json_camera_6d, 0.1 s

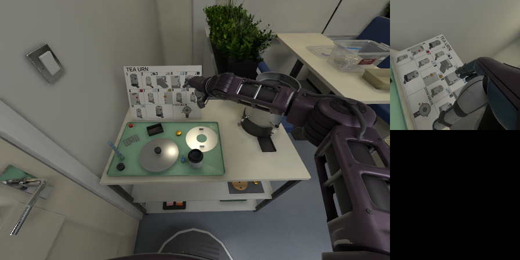R -12 -146 609, -20 29 94, -60 -79 12, 81, tips 13 -10 103, 18 89 104, 3 90 105, -11 90 102, -24 88 86. Base. Head 11 50. Camera 645, 0 -65 -76
{"arm": {"position": [-0.012, -0.146, 0.609], "rotation": [-0.774, 0.540, -0.332, -0.602, -0.790, 0.119], "gripper": 0.081, "thumb": [0.013, -0.010, 0.103], "index": [0.018, 0.089, 0.104], "middle": [0.003, 0.090, 0.105], "ring": [-0.011, 0.090, 0.102], "little": [-0.024, 0.088, 0.086]}, "base": [0.000, 0.000, 0.000], "head": [0.195, 0.868]}

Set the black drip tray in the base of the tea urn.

{"arm": {"position": [0.016, -0.095, 0.642], "rotation": [-0.896, 0.157, -0.415, -0.349, -0.827, 0.441], "gripper": 0.081, "thumb": [0.013, -0.010, 0.103], "index": [0.018, 0.089, 0.104], "middle": [0.003, 0.090, 0.105], "ring": [-0.011, 0.090, 0.102], "little": [-0.024, 0.088, 0.086]}, "base": [0.000, 0.000, 0.000], "head": [0.195, 0.868]}
